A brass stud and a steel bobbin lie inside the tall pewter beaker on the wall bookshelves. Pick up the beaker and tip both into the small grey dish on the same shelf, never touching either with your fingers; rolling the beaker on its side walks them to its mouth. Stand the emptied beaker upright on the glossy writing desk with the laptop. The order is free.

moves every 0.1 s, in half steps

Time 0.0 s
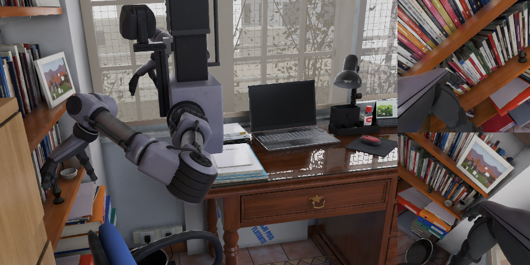C520 R439586621500600500401500487095t515488623i526605624m505606625r484606622l460602603e497562694 L407609463500600500599500513096t515512623i526395624m505394625r484394622l460398603e490589419

hold
B500505506
B499519519
B497535535
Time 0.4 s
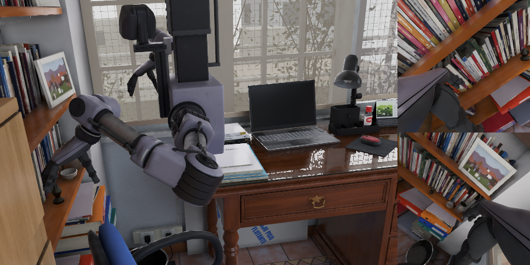C520 R437585615500600500401500483095t515488623i526605624m505606625r484606622l460602603e495562691 L411609457500600501599500516096t515512623i526395624m505394625r484394622l460398603e494589416

B496546546
B496546548
B497536538
B499519520
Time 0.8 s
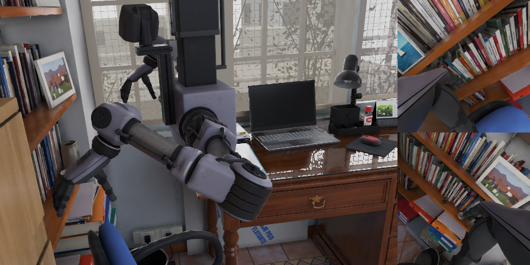C520 R436586591501600500404501472095t515488623i526605624m505606625r484606622l460602603e483562674 L428608431500600500596500528096t515512623i526395624m505394625r484394622l460398603e516589401

hold
hold
hold
hold
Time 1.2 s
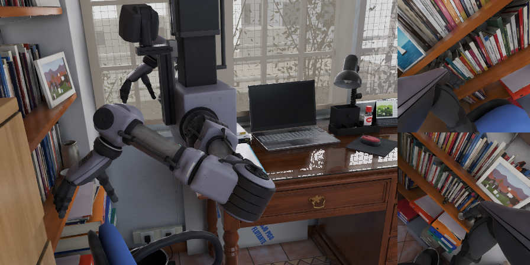C520 R436586592500600500404500472095t515488623i526605624m505606625r484606622l460602603e483562673 L428609431500600500596500528096t515512623i526395624m505394625r484394622l460398603e517589400

hold
hold
hold
R500496500 L500496500e500496500
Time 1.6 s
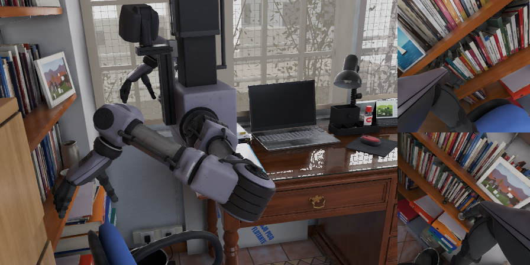C520 R436586591500600500404500472095t515488623i526605624m505606625r484606622l460602603e482562673 L428609431500600500596500528096t515512623i526395624m505394625r484394622l460398603e517589400

R500488500e500488500 L500488500e500490500
R500480500e500480500 L500480500e500480500
R500472500e500470500 L500472500e500470500
R500462500e501460498 L500462500e498466499
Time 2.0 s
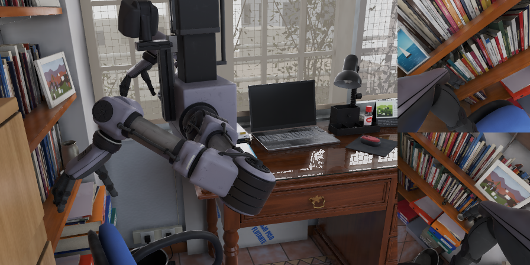C520 R436582591500600500404500472095t515488623i526605624m505606625r484606622l460602603e483558673 L428605431500600500596500528096t515512623i526395624m505394625r484394622l460398603e517585400

R500452500e506452497 L500452500e485480498
R500444500e515446494 L498444499e464506496
R500448500e512450495 L499448502e470496497
R500452500e504452497 L499452502e487470499
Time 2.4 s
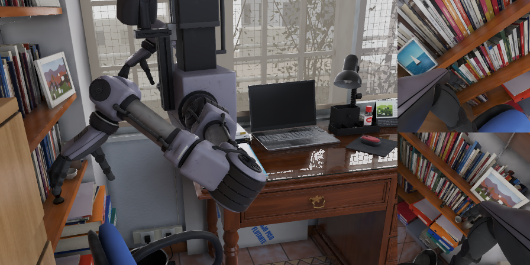C520 R435570592500600500404500472095t515488623i526605624m505606625r484606622l460602603e485547672 L428593431500600500596500528096t515512623i526395624m505394625r484394622l460398603e513583399

R501460498e495458502 L501460498e504452500
R500456500e497456501 L500456500e504450500
R500456500e497456501 L500456500e500454500
R500454500e500454500 L500454500e498458499
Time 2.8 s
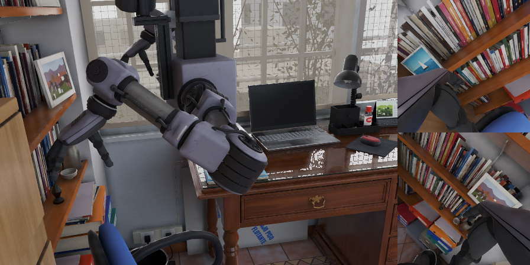C520 R436561591500600500404500472095t515488623i526605624m505606625r484606622l460602603e485538672 L428584431500600500596500528096t515512623i526395624m505394625r484394622l460398603e513573399

R500454500e503454499 L500454500e496460500
R500456500e500456500 L500456500e502454501
R500456500e500456500 L500456500e500456500
R500458500e497456501 L500456500e500456500
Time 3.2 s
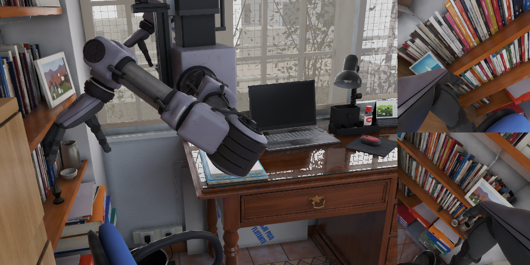C520 R436552591500600500404500472095t515488623i526605624m505606625r484606622l460602603e485529672 L428575431500600500596500528096t515512623i526395624m505394625r484394622l460398603e513564399

R500456500e500456500 L500456500e497460501
R500456500e500456500 L500456500e500456500
R500456500e500456500 L500458500e498458499
R500458500e497456501 L500458500e504450500
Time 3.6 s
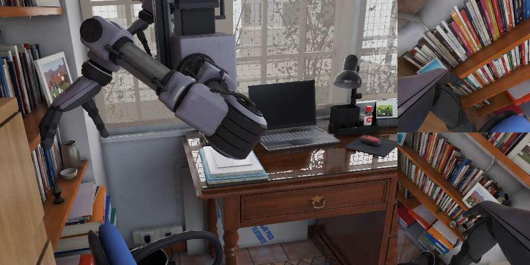C520 R436543591500600500404500472095t515488623i526605624m505606625r484606622l460602603e485520672 L428565431500600500596500528096t515512623i526395624m505394625r484394622l460398603e512555399

R500458500e497458501 L500458500e504452500
R500458500e497458501 L500458500e502454501
R500456500e501456498 L500454500e496460500
R500458500e500458500 L500458500e500456500
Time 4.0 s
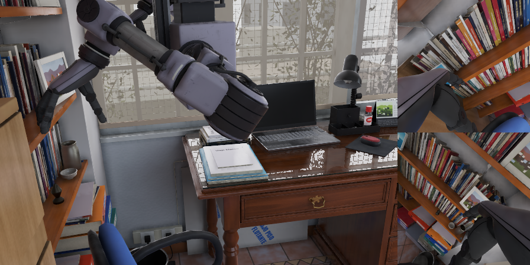C520 R436534591500600500404500472095t515488623i526605624m505606625r484606622l460602603e485511672 L428557431500600500596500528096t515512623i526395624m505394625r484394622l460398603e513546399

R500458500e500458500 L500458500e503454499
R500458500e497456501 L500458500e502454501
R500458500e497458501 L500458500e500456500
R500458500e497458501 L500460500e504452500
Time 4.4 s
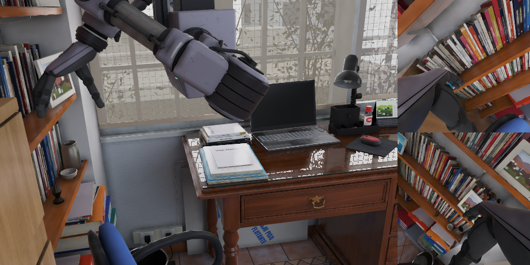C520 R436525591500600500404500472095t515488623i526605624m505606625r484606622l460602603e485503672 L428548431500600500596500528096t515512623i526395624m505394625r484394622l460398603e513537399

R500462500e491462504 L500462500e521428503
R500472500e483470506 L500472500e532416504
R500482500e488480505 L500482500e521442503
Le506480501
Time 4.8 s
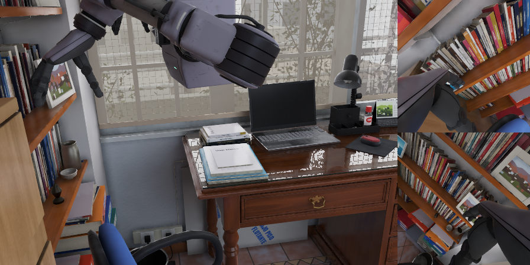C520 R436520591500600500404500472095t515488623i526605624m505606625r484606622l460602603e482496673 L428543431500600500596500528096t515512623i526395624m505394625r484394622l460398603e517523400

hold
L500498500
Le500500500
hold
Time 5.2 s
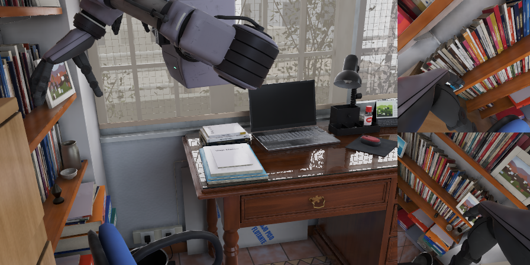C520 R436520592500600500404500472095t515488623i526605624m505606625r484606622l460602603e482496673 L428543431500600500596500528096t515512623i526395624m505394625r484394622l460398603e517524400

hold
R501500494494500494500
R501502487489502487500
R502502480483502477500
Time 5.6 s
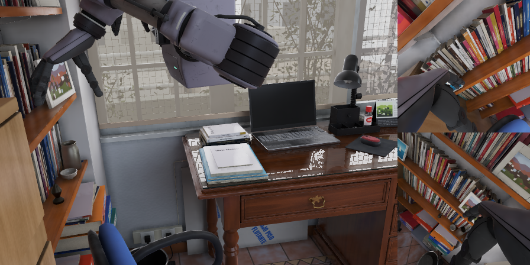C520 R436520590505600496404503472095t515488623i526605624m505606625r484606622l460602603e479496673 L428543431500600500596500528096t515512623i526395624m505394625r484394622l460398603e517523400

R504502477480504470500
R504502477479504468500
R504502477479504468500
R504502477479506468500
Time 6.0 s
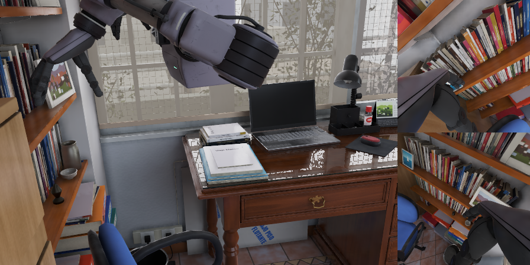C520 R438521584529594480407523473095t515488623i526605624m505606625r484606622l460602603e467498674 L428543431500600500596500528096t515512623i526395624m505394625r484394622l460398603e517523400

R503500479480506466500
R504500481483506465500
R503498483485506466500
R503498483485508466500
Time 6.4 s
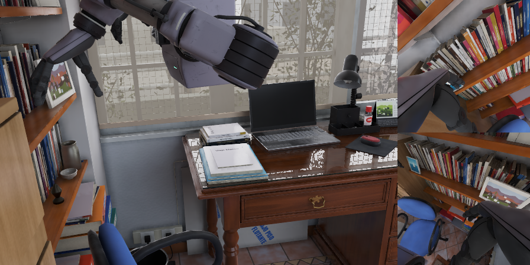C520 R439520580547583469412540473095t515488623i526605624m505606625r484606622l460602603e456504675 L428543431500600500596500528096t515512623i526395624m505394625r484394622l460398603e517523400

R500498484486508464500
R500498484487508463500
R499496486488508464500
R498496487488508464500
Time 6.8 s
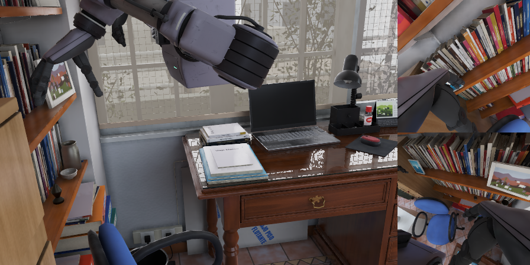C520 R440519576566562457425561473095t515488623i526605624m505606625r484606622l460602603e447510674 L428543431500600500596500528096t515512623i526395624m505394625r484394622l460398603e517523400

R497496489488506464500
R496496491489506462500
R496496491491508463500
R495498493493508464500
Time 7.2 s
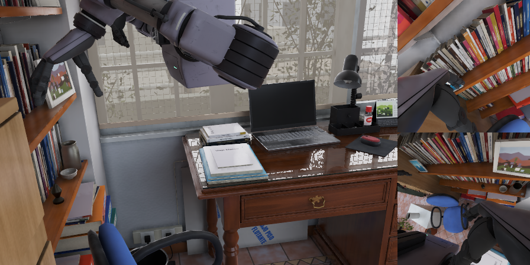C520 R439517574577539450443577472095t515488623i526605624m505606625r484606622l460602603e440519673 L428543431500600500596500528096t515512623i526395624m505394625r484394622l460398603e517523400

R494498494494506462500
R491498495494506462500
R491498495494506462500
R489498496494506462500
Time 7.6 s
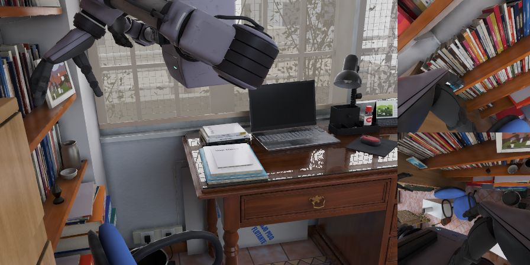C520 R438516573582518446462587470095t515488623i526605624m505606625r484606622l460602603e434529670 L428543431500600500596500528096t515512623i526395624m505394625r484394622l460398603e517524400

R488498498496506461500
R488500498496506461500
R489502499496504461500
R487504499496504461500
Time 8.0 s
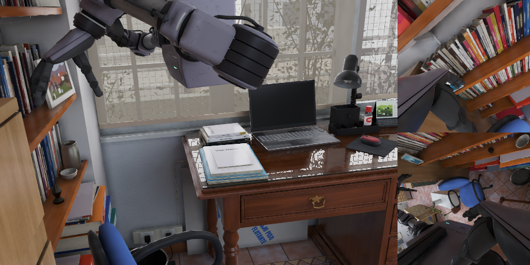C520 R435515572581490442489594468095t515488623i526605624m505606625r484606622l460602603e432541667 L428543431500600500596500528096t515512623i526395624m505394625r484394622l460398603e517524400

R486504501498504462500e509524496
R486504501499502461500 Le502496501
R485506503499502461500e508542491
R483508502499502461500e500568479
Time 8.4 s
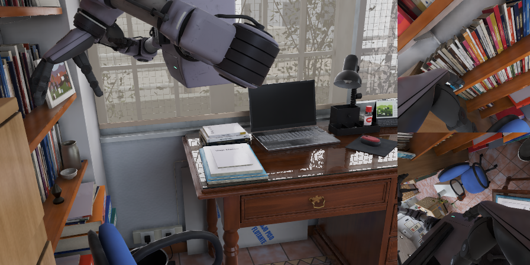C520 R432515572574467441516593468095t515488623i526605624m505606625r484606622l460602603e433547666 L428543431500600500596500528096t515512623i526395624m505394625r484394622l460398603e517523400

R482510504498502462500e504566477
R483510506498500462500 Le502498501
R482512504499500461500
R482514504499500461500
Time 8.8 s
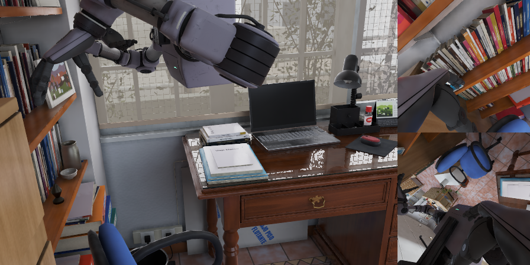C520 R428516573561448441541585467095t515488623i526605624m505606625r484606622l460602603e435560662 L428543431500600500596500528096t515512623i526395624m505394625r484394622l460398603e517523400

R481516505499498461500 L500500500
R482518508499498461500
R483518506499498461500
R483520509499498461500
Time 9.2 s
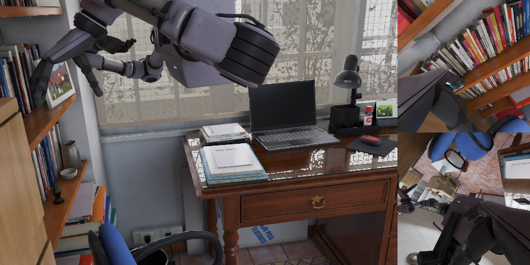C520 R423520575545432442563570467095t515488623i526605624m505606625r484606622l460602603e440570658 L428543431500600500596500528096t515512623i526395624m505394625r484394622l460398603e517523400

R482522508499496461500
R482526508499494461500
R484526507498494462500
R485528510498494462500
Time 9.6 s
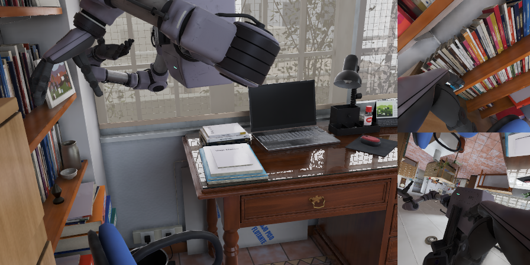C520 R419524576527422444581550469095t515488623i526605624m505606625r484606622l460602603e446580653 L428543431500600500596500528096t515512623i526395624m505394625r484394622l460398603e518523400

R487530511498494462500
R487532511497494460500
R490532510496494461500
R489534512496492463500
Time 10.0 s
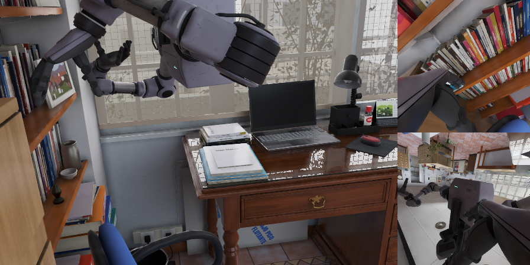C520 R416530579509416446592527472095t515488623i526605624m505606625r484606622l460602603e455587649 L428543431500600500596500528096t515512623i526395624m505394625r484394622l460398603e518523400

R490536510496492463500
R493524508498496476500
hold
R499500502500500500500
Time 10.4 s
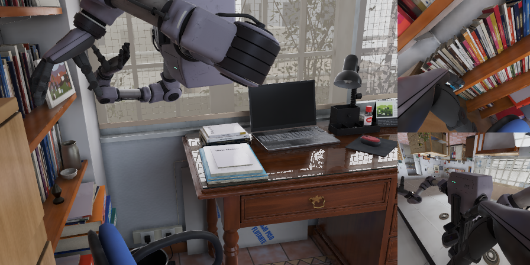C520 R414535580495415447596510475095t515488623i526605624m505606625r484606622l460602603e462590646 L428543431500600500596500528096t515512623i526395624m505394625r484394622l460398603e518522400

hold
R500502500498498499500
R500514504498496487500
R497530510495494472500
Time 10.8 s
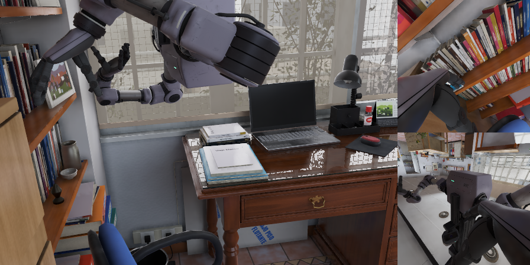C520 R414537581492415448597504477095t515488623i526605624m505606625r484606622l460602603e463592644 L428543431500600500596500528096t515512623i526395624m505394625r484394622l460398603e518522400

R498542512494492462500
R498544512492490461500
R501544514491490463500
R503546515490490465500
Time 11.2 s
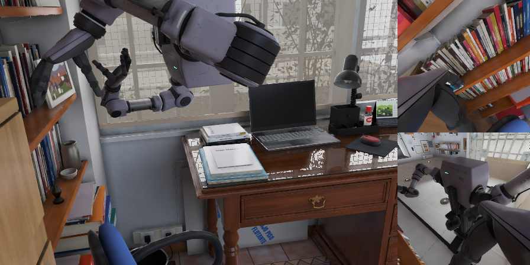C520 R413545583474417451596480483095t515488623i526605624m505606625r484606622l460602603e475596639 L428543431500600500596500528096t515512623i526395624m505394625r484394622l460398603e518522400

R506548515490490465500
R508550514490490465500
R512550516488490464500
R514550517488490464500
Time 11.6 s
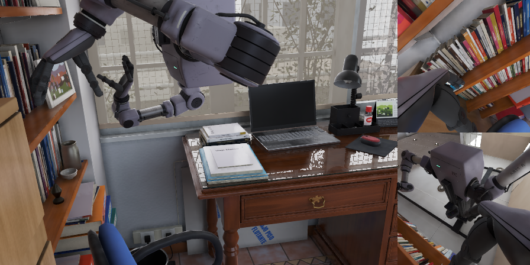C520 R414556587454423455587452494095t515488623i526605624m505606625r484606622l460602603e487598633 L428543431500600500596500528096t515512623i526395624m505394625r484394622l460398603e518522400

R519552515486490464500
R523550515485492466500
R525552516483492465500
R527552517483492465500
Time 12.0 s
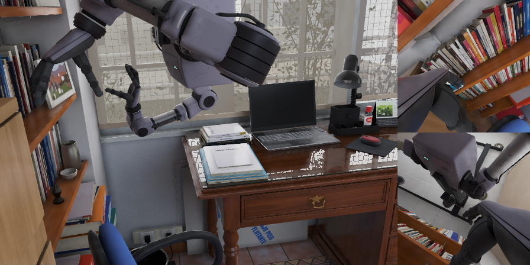C520 R418568591438432460572431506095t515488623i526605624m505606625r484606622l460602603e501596626 L428543431500600500596500528096t515512623i526395624m505394625r484394622l460398603e518522400

R532552516480492466500
R532550516479492468500
R531548518479494468500
R525544521479494468500
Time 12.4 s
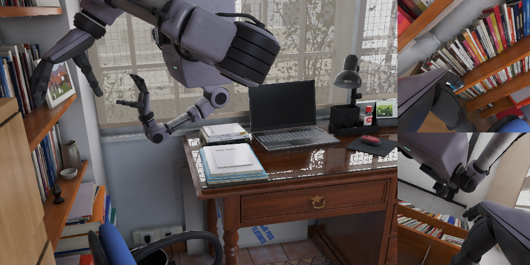C520 R423577594427441465556419518095t515488623i526605624m505606625r484606622l460602603e514593618 L428543431500600500596500528096t515512623i526395624m505394625r484394622l460398603e518522400

R519540524476496468500
R512536527475498470500
R504534530475498470500
R495532534474498469500
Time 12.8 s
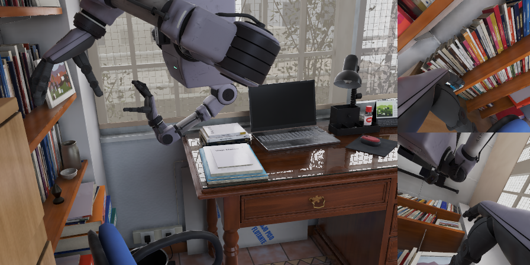C520 R426586601415455473535413536095t515488623i526605624m505606625r484606622l460602603e522589613 L428543431500600500596500528096t515512623i526395624m505394625r484394622l460398603e518522400

R487530536473498471500
R478530538473500471500
R472532537473500471500
R466532536472498473500
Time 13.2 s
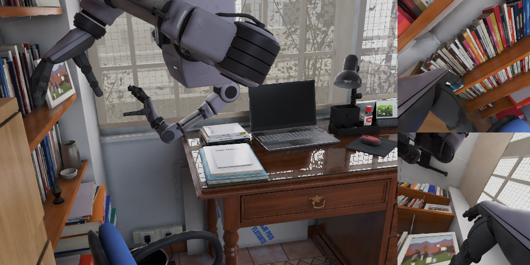C520 R421592608408467479519416551095t515488623i526605624m505606625r484606622l460602603e525586613 L428543431500600500596500528096t515512623i526395624m505394625r484394622l460398603e518522400

R464532532472498473500
R462534531472498473500
R464538528472498473500
R467542525471498474500
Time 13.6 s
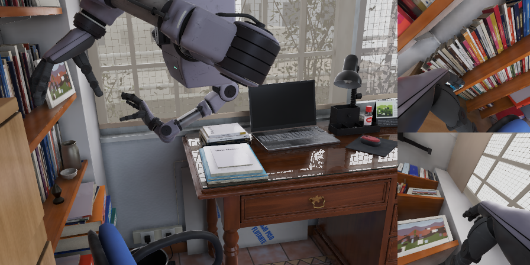C520 R413601615403482482500428569095t515488623i526605624m505606625r484606622l460602603e524586616 L428543431500600500596500528096t515512623i526395624m505394625r484394622l460398603e518522400

R470546520471498474500
R473548515471498474500
R476550510472498473500
R478554506472496473500
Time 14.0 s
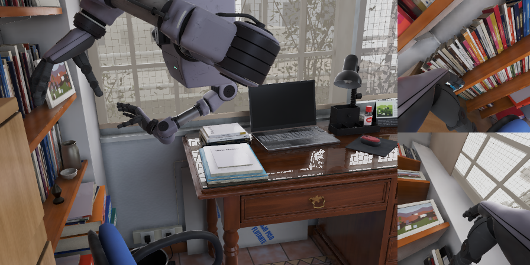C520 R407612618402496483487446583095t515488623i526605624m505606625r484606622l460602603e523586618 L428543431500600500596500528096t515512623i526395624m505394625r484394622l460398603e518522400

R483556502472496473500
R485558498472496473500
R488560493472496473500
R491560488472496473500
